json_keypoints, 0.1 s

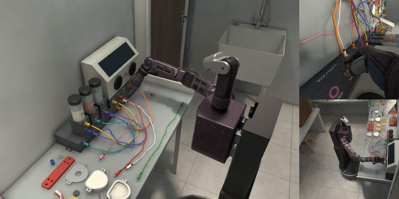R 656 -260 108, 63 -9 -77, -18 95 -26, 3, tips 15 29 104, 13 50 106, 6 38 52, -9 36 47, -18 35 42. Base. Camera -109 764 1012, 42 -67 -62, -85 -53 0
{"arm": {"points": [580.4, -249.2, 200.9, 658.0, -270.7, 111.2, 653.9, -249.2, 105.4], "thumb": [14.7, 28.6, 104.2], "index": [13.1, 49.7, 105.6], "middle": [5.6, 38.1, 52.2], "ring": [-8.5, 36.2, 47.1], "little": [-18.2, 35.1, 42.3]}, "base": [0.0, 0.0, 0.000]}

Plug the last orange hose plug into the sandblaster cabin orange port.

{"arm": {"points": [584.2, -249.0, 201.5, 661.4, -269.2, 111.3, 657.5, -249.7, 105.9], "thumb": [13.3, 41.6, 99.3], "index": [15.3, 35.7, 100.2], "middle": [5.5, 37.7, 52.7], "ring": [-8.7, 35.8, 46.6], "little": [-17.7, 34.3, 42.9]}}
